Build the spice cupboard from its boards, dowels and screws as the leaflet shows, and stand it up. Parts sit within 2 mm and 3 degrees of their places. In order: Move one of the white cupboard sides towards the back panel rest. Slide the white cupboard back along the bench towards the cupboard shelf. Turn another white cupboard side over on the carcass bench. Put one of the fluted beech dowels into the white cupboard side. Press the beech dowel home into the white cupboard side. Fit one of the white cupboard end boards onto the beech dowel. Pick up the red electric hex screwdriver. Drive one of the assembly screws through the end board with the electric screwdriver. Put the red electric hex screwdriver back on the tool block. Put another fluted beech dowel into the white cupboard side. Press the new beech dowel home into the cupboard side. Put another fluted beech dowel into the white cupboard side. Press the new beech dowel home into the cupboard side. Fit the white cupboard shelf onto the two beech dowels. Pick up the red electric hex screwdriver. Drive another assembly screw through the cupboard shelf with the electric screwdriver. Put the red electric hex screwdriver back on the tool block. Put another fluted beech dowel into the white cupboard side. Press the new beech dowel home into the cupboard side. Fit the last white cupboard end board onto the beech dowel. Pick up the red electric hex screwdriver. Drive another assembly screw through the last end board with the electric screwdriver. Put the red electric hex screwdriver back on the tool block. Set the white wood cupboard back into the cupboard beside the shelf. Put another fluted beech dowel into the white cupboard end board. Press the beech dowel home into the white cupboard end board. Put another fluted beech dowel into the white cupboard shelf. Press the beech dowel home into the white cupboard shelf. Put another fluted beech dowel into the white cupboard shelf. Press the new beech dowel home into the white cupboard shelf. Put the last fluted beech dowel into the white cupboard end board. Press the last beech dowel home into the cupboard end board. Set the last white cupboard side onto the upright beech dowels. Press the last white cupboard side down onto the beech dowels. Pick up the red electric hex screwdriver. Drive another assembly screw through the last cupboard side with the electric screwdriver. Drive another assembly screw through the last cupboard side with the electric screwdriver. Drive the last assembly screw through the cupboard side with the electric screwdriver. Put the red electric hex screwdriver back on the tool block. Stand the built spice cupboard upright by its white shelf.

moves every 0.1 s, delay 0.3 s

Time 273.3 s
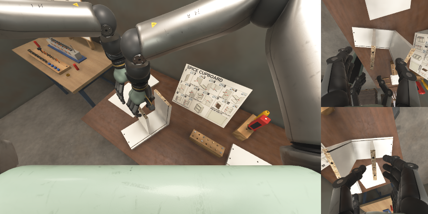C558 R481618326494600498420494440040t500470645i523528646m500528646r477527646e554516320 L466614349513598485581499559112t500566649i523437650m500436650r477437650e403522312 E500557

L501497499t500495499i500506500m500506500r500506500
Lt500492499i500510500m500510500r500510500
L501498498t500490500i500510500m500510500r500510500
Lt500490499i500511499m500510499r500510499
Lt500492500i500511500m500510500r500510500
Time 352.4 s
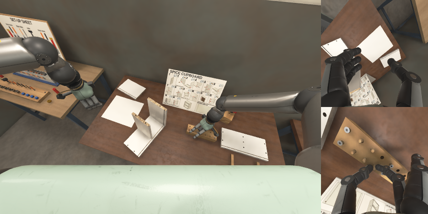C558 R577698332501600500410501456003t500488645i523589640m500509646r477590640e618570302 L413624347492597524457475587064t500541645i523460647m500460647r477461647e368533282 E500557

R500485499r500506496e502490501
R500485500i500502498r500507495
R500491499i500502498
hold
Ri500501499r500503498
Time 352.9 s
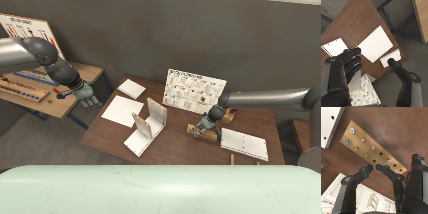C558 R577690332501600501410501456004t500488645i523590639m500510647r477592638e621565301 L413624347492597524457475587064t500541645i523460647m500460647r477461647e368533282 E500557

hold
R500498499
R495490498
R489480496
R483468494
R477459492
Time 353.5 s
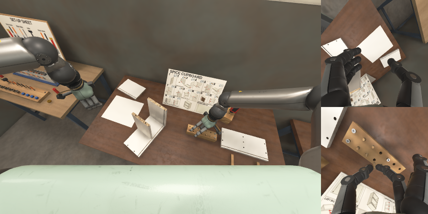C558 R577690332501600500410501456004t500488645i523590638m500510647r477595636e621565301 L413624347492597524457475587064t500541645i523460647m500460647r477461647e368533282 E500557

R473452491e497477507
R471449491m500494498e493475510
R469448490499501500500t500504499i500498501m500493497r500499500e490474512
R467449489499502500500t500505498i500496502m500492496r500498501
R462455488499506500500i500495503m500491496r500497502
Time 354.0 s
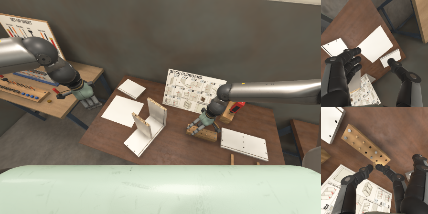C558 R567672329500600501410501456004t500488645i523590638m500510647r477595635e621557302 L413624347492597524457475587064t500541645i523460647m500460647r477461647e368533282 E500557

R455463486500512501500t500506497i500495503m500491496r500493504
R448475484500518502500i500495503r500493504e460484527
R444487483500523502500t500506498i500495503r500493504e450483530
R442494483500526502500i500495503r500493504e446493528
R442498482500528503500i500495502r500493504e447503524
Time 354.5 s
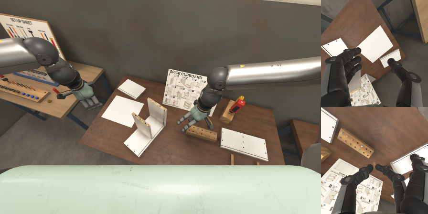C557 R547647323500600501406500465003t500488645i523586641m500509646r477592638e613545310 L413624347492597524457475587064t500541645i523460647m500460647r477461647e368533282 E500557

R442499481500529503500r500493504e444509520
R442499482500528503500e439498516
R443501481500528503500e437497511
R443502483501528504500e441506506
R446513482500525504500e445519502
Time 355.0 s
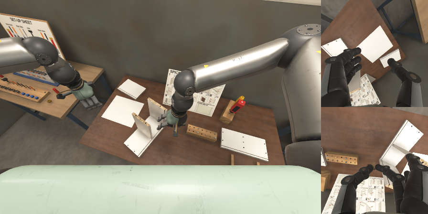C558 R512642313497600502402497518003t500488645i523578645m500509646r477580644e576541326 L413623347492597524457475587064t500541645i523460647m500460647r477461647e368533281 E500557

R450522484499520503500
R457534486499513502500
R465543489500507502500
R471550490501503501500e470543490
R474553491
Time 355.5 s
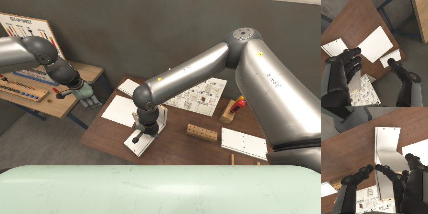C557 R485648305495600504418493557003t500488645i523578644m500509646r477579645e551547327 L413623347492597524457475587064t500541645i523460647m500460647r477461647e369533282 E500557

R474554492e476549482
R476552493e484555479
R479548493e488553476
R483540494e490544476
R489529495e493532481 L502499499
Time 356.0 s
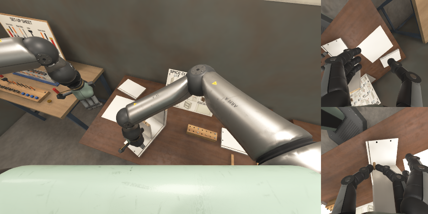C558 R467675300494600505422493562003t500488645i523578644m500509646r477578645e533571320 L413624347492597524457475587064t500541645i523460647m500460647r477461647e369533282 E500557

R494519497e495518488
R498509499t500505498m500493497
Rt500503499i500504499m500496499r500503498
Ri500507497r500507496
Ri500509496r500509495
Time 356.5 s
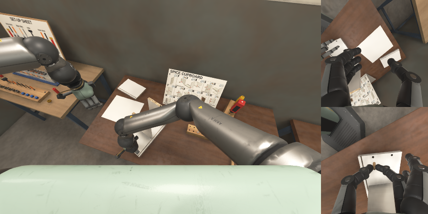C557 R458694298494600505422492562003t500488645i523578644m500509646r477578645e528591310 L414624347492597524457475587064t500541645i523460647m500460647r477461647e369533282 E500557

Rt500502499i500507496m500495498r500508496
hold
Ri500504498r500504498e502506497
Re507516493
Re510522489
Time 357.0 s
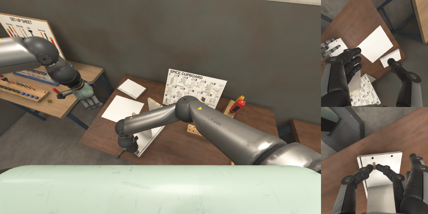C557 R458695298494600505422492562004t500488645i523586641m500510647r477587641e528592309 L413624347492597524457475587064t500541645i523460647m500460647r477461647e369533282 E500557

R502500499t500503499i500501499r500501499e509524487
Re508523486
R502501498e506521485
R501504497499500499500e499512488
R500507497498500498500e492504493
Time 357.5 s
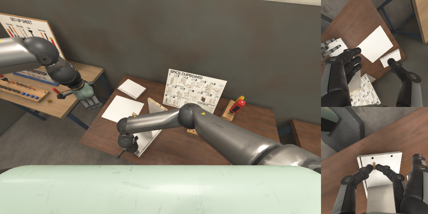C557 R458695298494600505422492562004t500488645i523590639m500510647r477591639e532600305 L413624347492597524457475587064t500541645i523460647m500460647r477461647e369533282 E500557

R499508497498500498500
R499508497499500498500
R499507497
R501505498
R502504499500500500500
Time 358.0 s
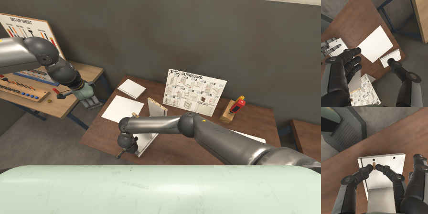C557 R457698297496600502422495562004t500488645i523591638m500510647r477591638e531606300 L413624347492597524457475587064t500541645i523460647m500460647r477461647e369533282 E500557

R502503500
R502503500
R502503501
R502503500
R501503499
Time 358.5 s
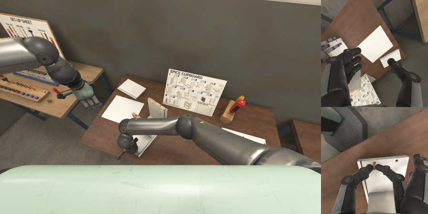C557 R457701296497600502422497562004t500488645i523591638m500510647r477591638e530607299 L413624347492597524457475587064t500541645i523460647m500460647r477461647e369533282 E500557

hold
Ri500499501m500494498r500499501
Rt500504498i500497502m500493497r500497501
Ri500496503m500492496r500496502
Rt500505498i500496503m500490496r500496503
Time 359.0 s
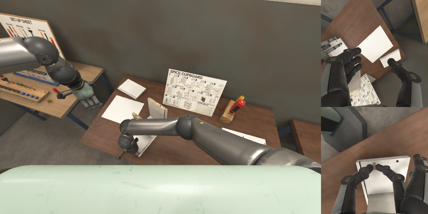C557 R458703297497600502422497562004t500488645i523591638m500510647r477591638e530607298 L413624347492597524457475587064t500541645i523460647m500460647r477461647e369533282 E500557

Rt500505498i500495503r500494503e496494503
Ri500497502r500493504e493489507
Rr500496502e493488507
Ri500498501r500495502
hold
hold
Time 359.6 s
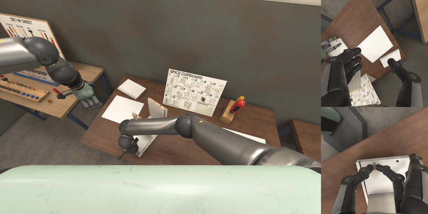C557 R458703297497600502422497562003t500489644i523585642m500510646r477583642e529605300 L413624347492597524457475587064t500541645i523460647m500460647r477461647e369533282 E500557

Ri500499500m500492497
Rt500502500m500496499r500501500
Rt500499500i500501500m500501500
hold
Rt500499500
Rt500499500m500501500
Rt500497500m500502500
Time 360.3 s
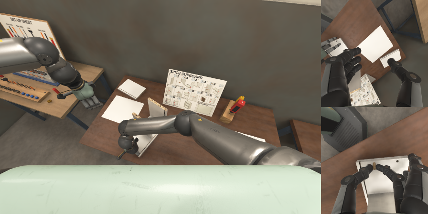C557 R458703297497600502422497562005t500488645i523584643m500511647r477580644e528603301 L413624347492597524457475587064t500541645i523460647m500460647r477461647e369533282 E500557

Rt500494500i500504497m500507500r500505497
Ri500507495r500514492
Ri500514490
Rt500497500i500514490m500502500r500513491
Ri500511492r500511492
Ri500506495r500509493
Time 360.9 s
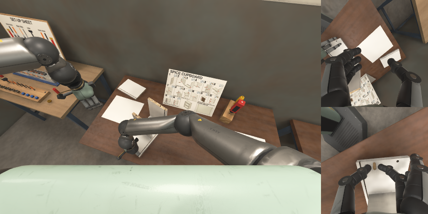C557 R458703297497600502422497562017t500482645i523588640m500517647r477588640e528603301 L413624347492597524457475587064t500541645i523460647m500460647r477461647e369533282 E500557

Ri500503497
Rr500502498
Ri500502498r500502498
Ri500504497
hold
Ri500502498r500503497 L501500499
Re499502502 L501503499e500505500
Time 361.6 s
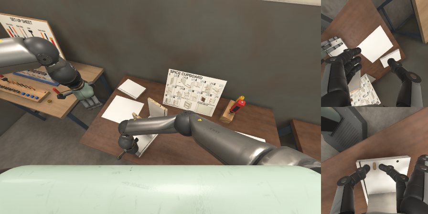C557 R458703297497600502422497562020t500480645i523600632m500518647r477600631e528603301 L413624347492597524457475587064t500541645i523460647m500460647r477461647e369533282 E500557

R501498499e499505504 L501507498e500509500
Re500508504 L501510498e500512500
Re500509504 L501512499e500514501
Re500511505 L501515499e500517501
Re500512505 L502517499e500519501
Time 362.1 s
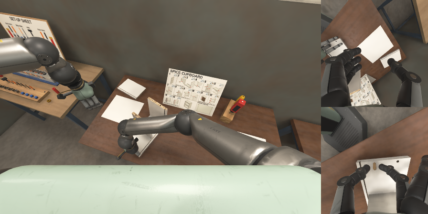C557 R458701297497600502422497562020t500480645i523603629m500518647r477600631e529603302 L413624347492597524457475587064t500541645i523460647m500460647r477461647e369533282 E500557

Re499512505 L502518499e500519501
Re498512505 L501518499e500519501
Re498513505 L501519499e500520500
Re498513505 L501518499e500521500
R500499499e498512505 L501516499e500520500
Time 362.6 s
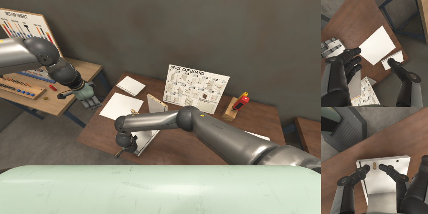C557 R458692297497600502422496562020t500480645i523602629m500518647r477600631e530600304 L414624347492597524457475587064t500541645i523460647m500460647r477461647e369533282 E500557

Re498511504 L501515498e500518500
Re498508503 L501513498e500514500
R501500499e498505503 L501510499e500511501
Re498501503 L501507499e500508501
hold
